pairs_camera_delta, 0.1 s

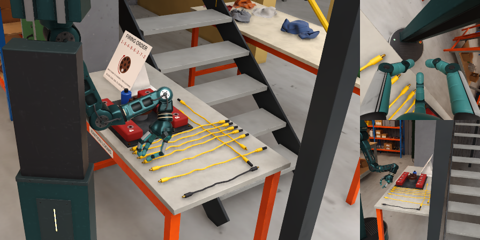R -139 135 1720, -56 82 9, -78 -56 26, 29, tips 0 -23 152, 20 11 152, -20 11 152. Base. Camera 1952, 6 -87 -50

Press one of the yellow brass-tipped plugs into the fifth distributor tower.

position x=+0 y=-2 z=+4 rotation rx=-0.3 ry=+0.0 rz=+0.0 grip=-1 thumb thumb_x=+0 thumb_y=+0 thumb_z=-1 index index_x=+0 index_y=+0 index_z=+0 middle middle_x=+0 middle_y=+0 middle_z=+0 | base forward=+51 left=+0 turn_left=+0.1
